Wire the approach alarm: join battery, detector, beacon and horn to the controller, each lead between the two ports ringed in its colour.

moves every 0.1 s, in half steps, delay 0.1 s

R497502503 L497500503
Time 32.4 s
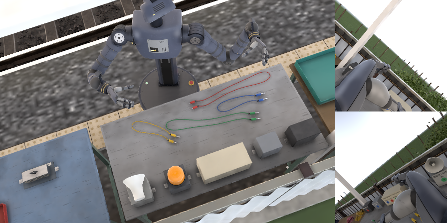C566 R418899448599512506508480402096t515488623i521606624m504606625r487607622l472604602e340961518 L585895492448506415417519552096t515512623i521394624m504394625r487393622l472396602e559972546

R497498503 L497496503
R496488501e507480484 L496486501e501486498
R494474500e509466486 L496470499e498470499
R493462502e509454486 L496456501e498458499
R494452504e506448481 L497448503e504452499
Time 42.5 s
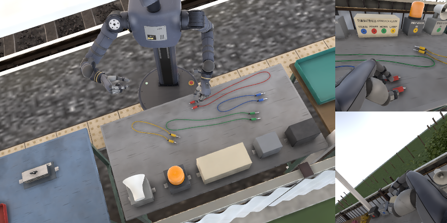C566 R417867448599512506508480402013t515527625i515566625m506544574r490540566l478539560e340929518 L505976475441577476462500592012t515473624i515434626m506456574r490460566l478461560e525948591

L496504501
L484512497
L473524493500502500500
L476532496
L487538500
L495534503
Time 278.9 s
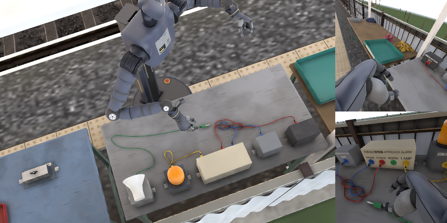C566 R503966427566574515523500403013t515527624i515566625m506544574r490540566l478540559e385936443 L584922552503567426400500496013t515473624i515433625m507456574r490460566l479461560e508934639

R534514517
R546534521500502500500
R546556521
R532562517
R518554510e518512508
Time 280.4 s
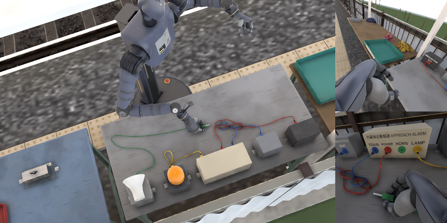C566 R514985431566574514521500402008t517530623i516563625m506544573r490540565l479540559e396948453 L584922552503567426400500496013t515473624i515433625m507456574r490460566l479461560e508934639

R497500503t499510497i501491497m500500497r500500497
Rm500500497r500500497l500500498
Rt499504499i500496499m500500497l500500498
Rt499501500i500500501m500500497r500500497l500500498
Rm500500497l500501498
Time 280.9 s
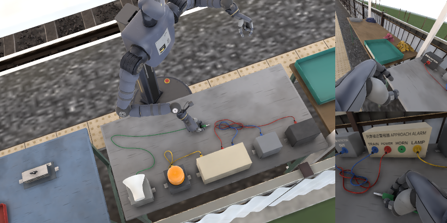C566 R514985431566574514521500402003t517534623i516559623m506544568r490540561l479540555e396948453 L584922552503567426400500496013t515473624i515433625m507456574r490460566l479461560e508934639

Rt499503500i500497500m500500497r500501498l500501498
R499502504m500501498
Rt499505499i500496499l500501499
R499498504r499501499
R499480502t500506498i501494498m500500499
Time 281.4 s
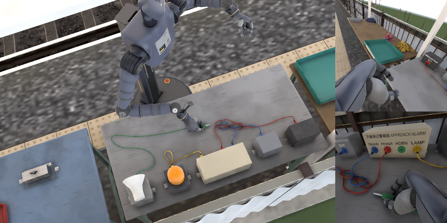C566 R514985431566574514521500402004t516533624i516559625m507545565r490541558l478541552e396948453 L584922552503567426400500496013t515473624i515433625m507456574r490460566l479461560e508934639

R502462501t500504499i501496499r500501499
R501470503t501505499i501495499r500501499
R501490504
R499500504
hold
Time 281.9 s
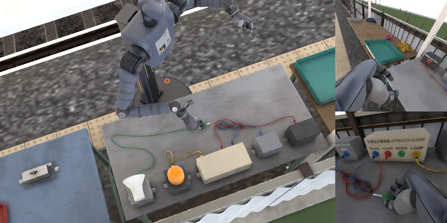C566 R514979431566574514521500402003t516533624i516559625m507545564r490542557l478541552e396947451 L584922552503567426400500496013t515473624i515433625m507456574r490460566l479461560e508934639

hold
hold
R501480498499514502500
R502460492499528502500e527512507
R505458491500534500500t501507498i501493498e536518514
R503470490498536499500t501508498i501492498e542522520
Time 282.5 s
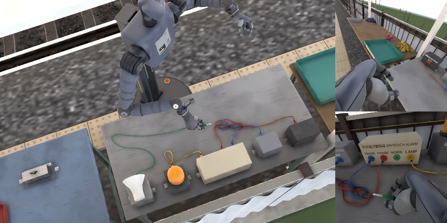C566 R514975429566574508511500401003t516534624i516559625m507545564r490542557l478541552e399949453 L584922552503567426400500496013t515473624i515433625m507456574r490460566l479461560e508934639

R504480489499538502500t501510497i501490497r500501499l500500499e546522526
R504484489499538502500t501511497i501489496m500500499e551520525
R504488487500538500500t501509498i501491497e552516521
R504492487500538500500t501505499i501495498e553514519
R506494487499538502500m500500501e555510518
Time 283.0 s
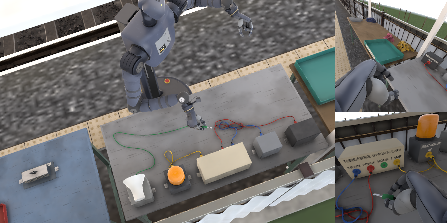C566 R515968423564574483473501404002t516534624i516558625m507545563r490543556l478541551e412956462 L584922552503567426400500496013t515473624i515433625m507456574r490460566l479461560e507934639

R507496485497538501500e558506515
R507500485497538501500r500500501l501500501e557504512
R506502483500538500500t501506498
R506502481500538500500
R506502481500536500500
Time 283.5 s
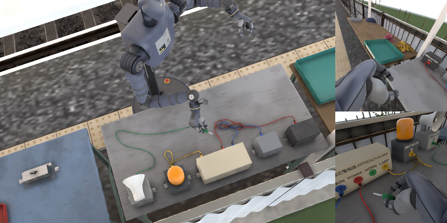C566 R516968417554575461442500419003t516534624i516559625m507545564r490543557l479541552e428958468 L584922552503567426400500496013t515473624i515433625m507456574r490460566l479461560e507934639

R508504482500536500500
R509506480499538502500
R510510476501538503500
R511512474502538501500e562478484
R510514470500538500500
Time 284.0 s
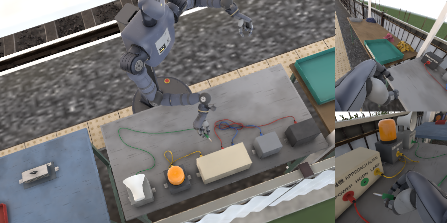C566 R518970410537575446417500444003t516534624i516559625m507545564r490543557l479542552e444956472 L584922552503567426400500496013t515473624i515433625m507456574r490460566l479461560e507934639

R511514468500536500500
R512518464500530500500
R512522462500522500500
R511520468500512500500t502506498i501493498
R507514477t502508498i501491498r500500499
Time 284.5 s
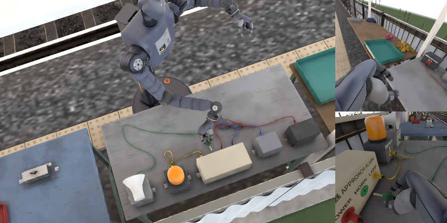C566 R521974400521575438405500468003t516534624i516559625m507545564r490543557l479542552e460948469 L585922552503567426400500496013t515473624i515433625m507456574r490460566l479461560e508934639

R502508488t501506498i501493498m500500499l500500499
Rt500506499
Ri501494498m500500501
Rm500500501l500500501
Rr500500501
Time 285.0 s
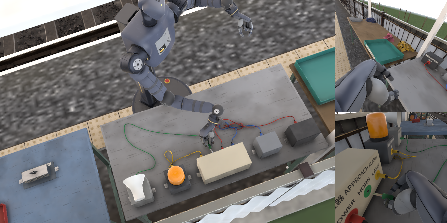C566 R521976397521575438405500469003t517534624i516558625m507544564r490543556l478541551e462947467 L584922552503567426400500496013t515473624i515433625m507456574r490460566l479461560e508934639

hold
hold
R497498501
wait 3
R501498498
R502498492
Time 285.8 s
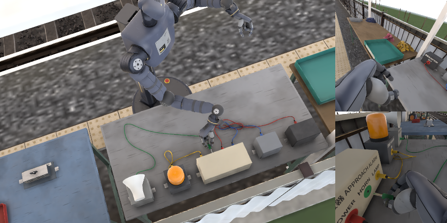C566 R521976397521576438405500469003t517534624i516559625m507544564r490543558l478542552e462947467 L584922552503567426400500496013t515473624i515433625m507456574r490460566l479461560e508934639

R502498486
R502496486
R502496488
R503500490
R502500492
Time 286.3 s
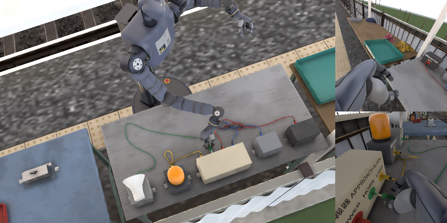C566 R522975393521576438405500469003t517534624i516559625m507544564r490543558l478542552e463945465 L584922552503567426400500496013t515473624i515433625m507456574r490460566l479461560e508934639

R502498494
hold
hold
hold
R499500502t502507498i501493498
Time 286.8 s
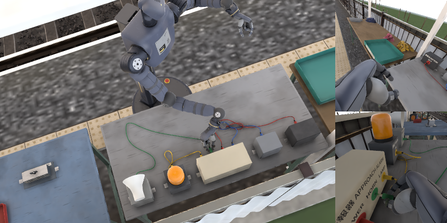C566 R523975391521576438405500469003t517534624i516559625m507544564r490543558l478542552e464944464 L584922552503567426400500496013t515473624i515433625m507456574r490460566l479461560e508934639

R501500498t501508498r500500499l500500499
R502500492m500500499
R504500489i501492498
R504500487t502509497i501491497
R505500485t503510497i502489497
